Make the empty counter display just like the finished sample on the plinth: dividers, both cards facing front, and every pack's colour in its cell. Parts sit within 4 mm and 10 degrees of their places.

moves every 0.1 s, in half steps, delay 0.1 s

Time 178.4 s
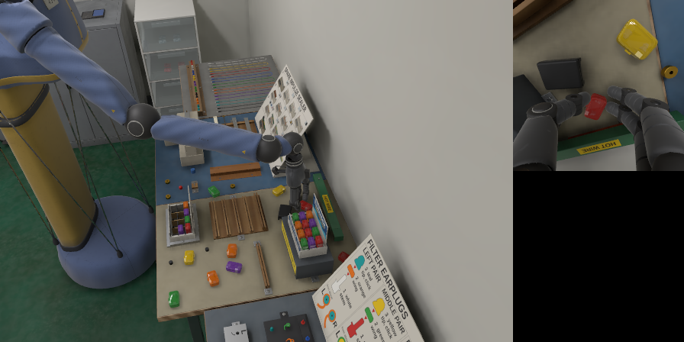C542 R531788529512599494533501595026t500475677i515524678m485524678e398704546

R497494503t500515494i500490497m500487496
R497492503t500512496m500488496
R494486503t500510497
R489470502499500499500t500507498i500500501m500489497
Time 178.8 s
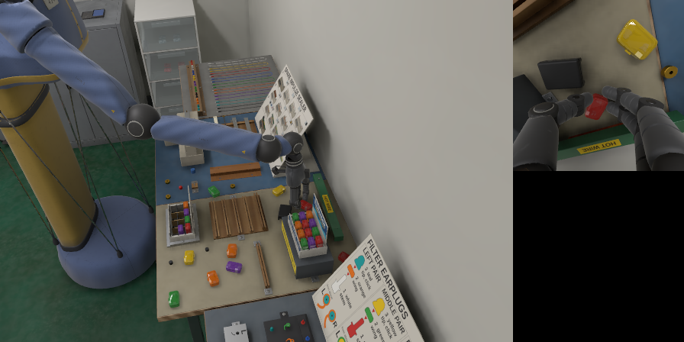C542 R530788529512599494533501595017t500479675i515514675m485524678e398704546

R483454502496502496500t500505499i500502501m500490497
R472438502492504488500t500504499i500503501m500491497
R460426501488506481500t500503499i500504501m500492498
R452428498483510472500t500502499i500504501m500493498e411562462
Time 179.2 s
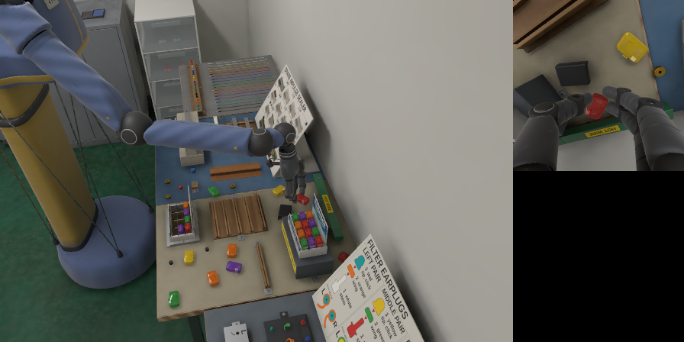C542 R526777528519598489535503594019t500478676i515516676m485524678e391712547

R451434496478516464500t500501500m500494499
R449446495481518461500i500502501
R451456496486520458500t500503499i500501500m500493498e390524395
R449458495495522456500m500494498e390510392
